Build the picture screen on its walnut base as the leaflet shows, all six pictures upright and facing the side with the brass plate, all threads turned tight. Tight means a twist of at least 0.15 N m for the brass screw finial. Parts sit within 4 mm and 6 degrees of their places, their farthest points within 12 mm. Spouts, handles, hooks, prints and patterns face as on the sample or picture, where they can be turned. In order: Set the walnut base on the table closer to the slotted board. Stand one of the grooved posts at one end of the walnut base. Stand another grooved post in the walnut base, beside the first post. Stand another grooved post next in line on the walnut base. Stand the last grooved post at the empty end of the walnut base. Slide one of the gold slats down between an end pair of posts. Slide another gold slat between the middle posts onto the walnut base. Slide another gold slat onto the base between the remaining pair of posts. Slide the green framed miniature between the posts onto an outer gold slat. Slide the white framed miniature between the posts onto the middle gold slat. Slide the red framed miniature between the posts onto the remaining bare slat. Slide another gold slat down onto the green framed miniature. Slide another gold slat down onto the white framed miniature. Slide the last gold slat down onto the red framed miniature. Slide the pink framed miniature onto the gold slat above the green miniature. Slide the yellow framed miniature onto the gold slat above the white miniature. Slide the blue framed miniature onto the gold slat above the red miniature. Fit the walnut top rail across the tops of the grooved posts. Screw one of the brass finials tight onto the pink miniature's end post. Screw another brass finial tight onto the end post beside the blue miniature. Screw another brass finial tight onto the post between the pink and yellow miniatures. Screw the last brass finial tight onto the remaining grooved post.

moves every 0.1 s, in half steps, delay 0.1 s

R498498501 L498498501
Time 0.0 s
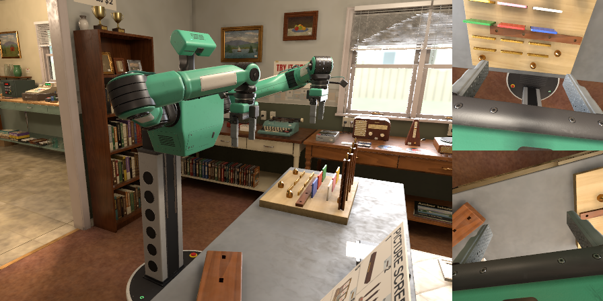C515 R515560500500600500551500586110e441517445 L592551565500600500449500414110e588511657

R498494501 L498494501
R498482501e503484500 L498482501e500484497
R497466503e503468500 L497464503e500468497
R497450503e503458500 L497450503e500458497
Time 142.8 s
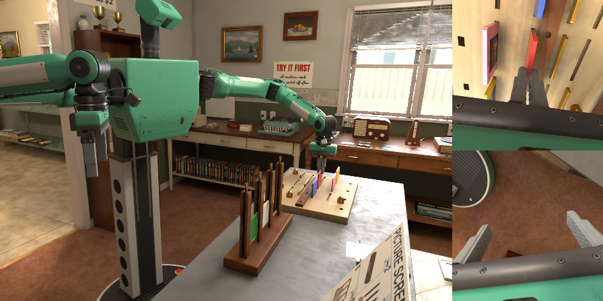C515 R428556419500600500520500402110e335513426 L604608576499600499411500546005e559524653

L483418480
L473410469
L459418450
L449430436
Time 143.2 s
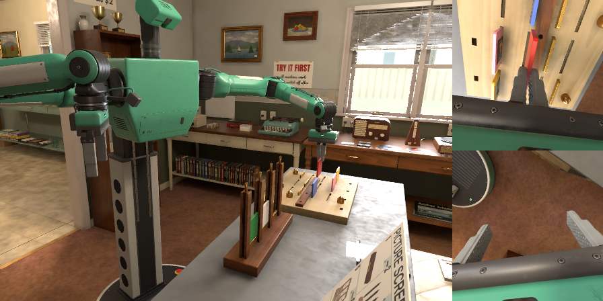C515 R428556419500600500520500402110e335513426 L601593572499600499411500546005e559522654

L444440427e522490464
L443444426e524488457
L441444426
L441444426
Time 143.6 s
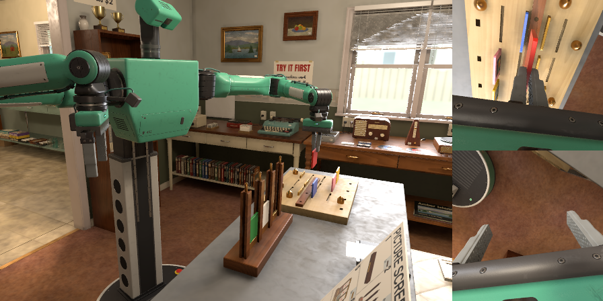C515 R428556419500600500520500402110e335513426 L589578555500600499411500546005e565520644

L439444427498500501500
L441444426
L441444426e525484427
L441444426e522478422
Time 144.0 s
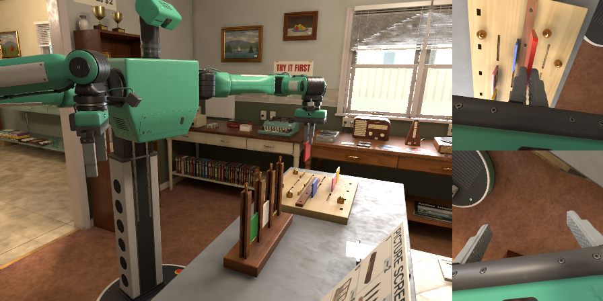C515 R428556419500600500520500402110e335513426 L576567540500600499411500546005e570517631

L439446427e520480416
L439448427e516478417
L438452423
L438462423
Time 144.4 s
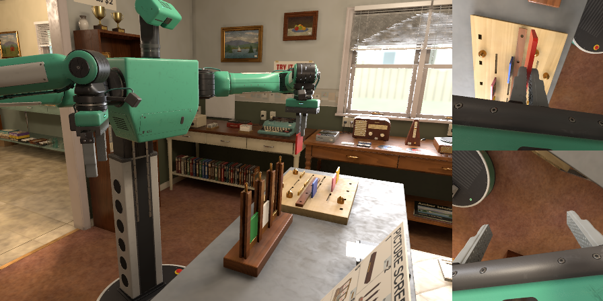C515 R428556419500600500520500402110e335513426 L564556524500600500411500546005e573513614

L435476420
L435488420
L441496424
L446498435e493494418
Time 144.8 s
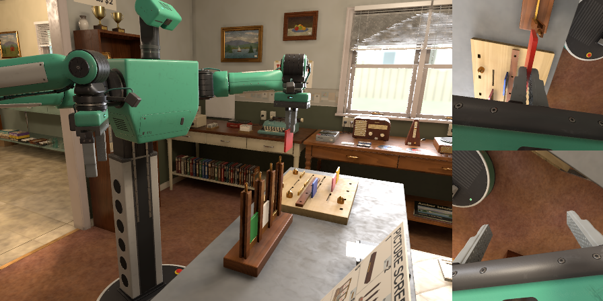C515 R428556419500600500520500402110e335513426 L552552508500600500411500546005e574511598

L457502449e492494433
L467506462e492498448
Re503508497 L478512476e493504464
L484508484
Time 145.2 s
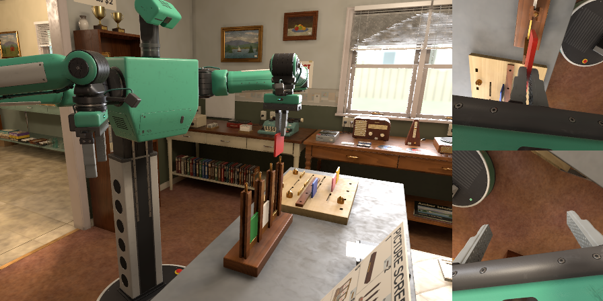C515 R427556419500600500520500402110e335512426 L542552495500600500411500546005e572510583

L492506494
L497498499501500502500
hold
L499498504
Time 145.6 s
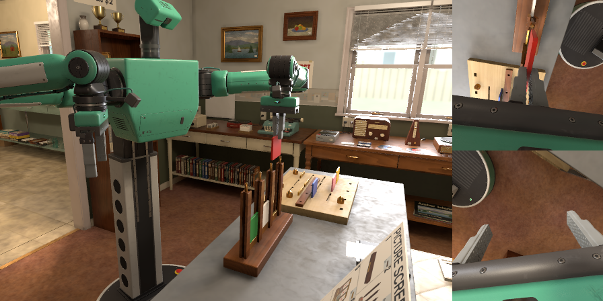C515 R427556419500600500520500402110e335513426 L541554493499600500411499546005e572510581

hold
hold
L502500506
hold
hold
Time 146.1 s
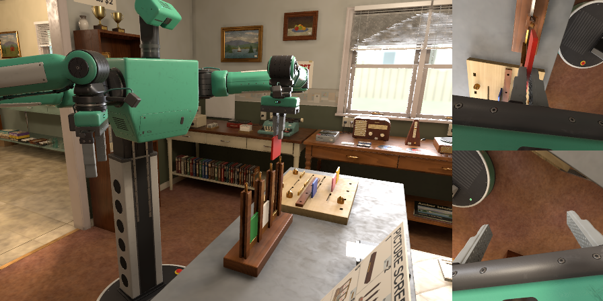C515 R427556419500600500520500402110e335513426 L541554494499600500411499546005e572510581

L499498504
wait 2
L499516503
L499532503
L501536504
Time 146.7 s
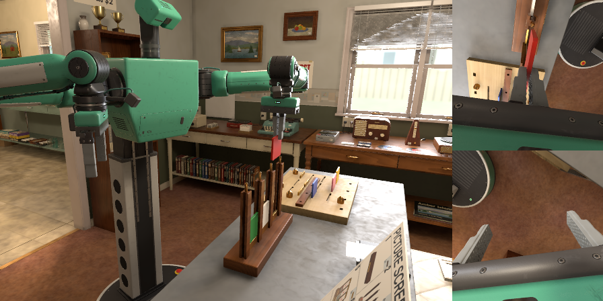C515 R427556419500600500520500402110e335513426 L541556494499600500411499546005e572512581

L501530504
L499526503
L499528503
L501536502
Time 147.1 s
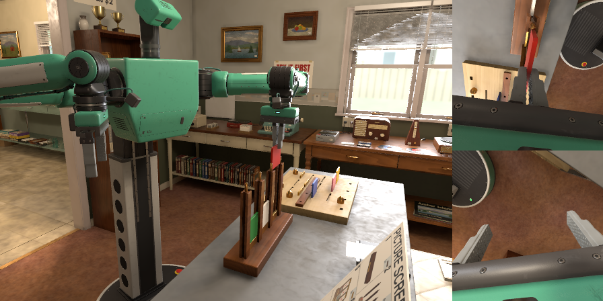C515 R427556419500600500520500402110e335513426 L541562494499600500411499546005e572515582

L501548504
L502554506e500520500
L500556506
L499552504
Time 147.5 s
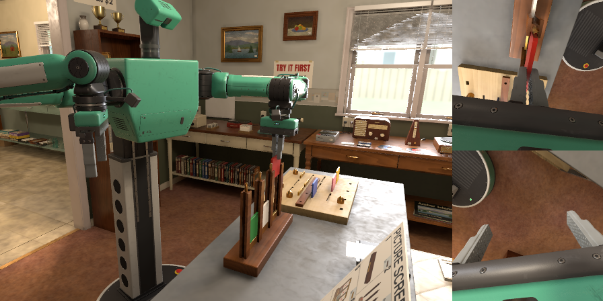C515 R427556419500600500520500402110e335513426 L541572494499600500411499546005e572519582

L501550504
L501548502
L498546501
L498540501
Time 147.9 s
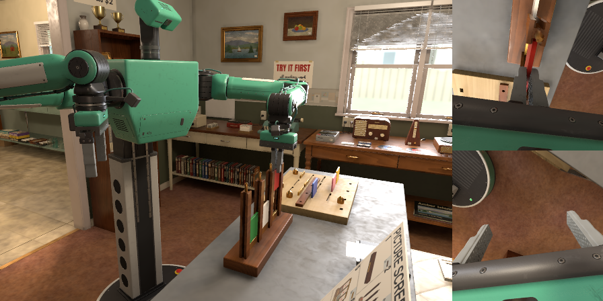C515 R427556419500600500520500402110e335514426 L541583494499600500411499546005e572525582

L498538501
L499544503
L499550504499500498500
L501548504
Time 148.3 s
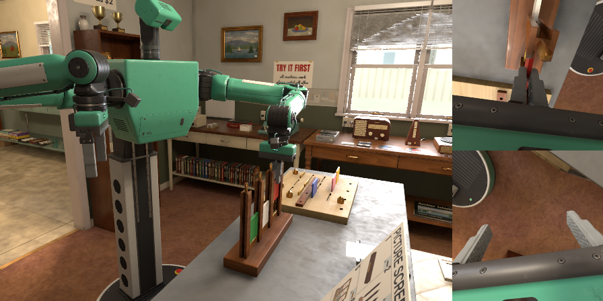C515 R427556419500600500520500402110e335514426 L541594494499600500411499546005e571531582

L501542504e495518497
L501534504e495514497
L499522503500500500510e497510497
L499512503500500500509e499506496
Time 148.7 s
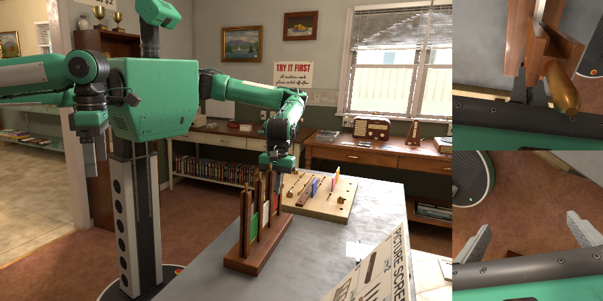C515 R428556419500600500520500402110e335512426 L541602494499600500411499546005e571533581

hold
hold
hold
hold
L499478504
